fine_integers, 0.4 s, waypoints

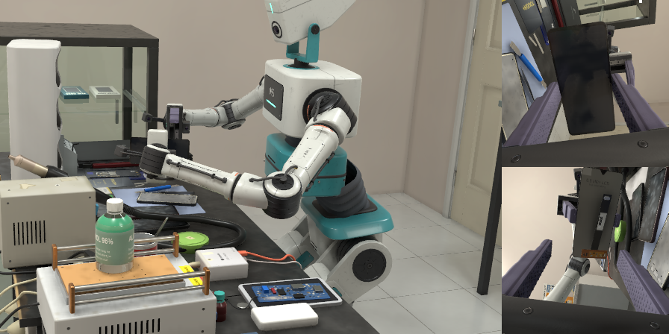R 412 -29 158, 13 99 -1, 0 -1 -100, 90. L 461 68 146, -14 -97 -18, -3 -18 98, 70. Base. Camera 663 1941 646, -23 -94 -27, -97 22 5
41185,-2889,15807,-15751,1023,-1008,9006,46100,6808,14554,17511,-1345,-1033,7008,0,0,0

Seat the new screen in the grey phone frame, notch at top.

41005,-5513,15807,-15822,943,-917,9006,45234,7515,11054,23369,-2333,-715,6521,-25,0,-8
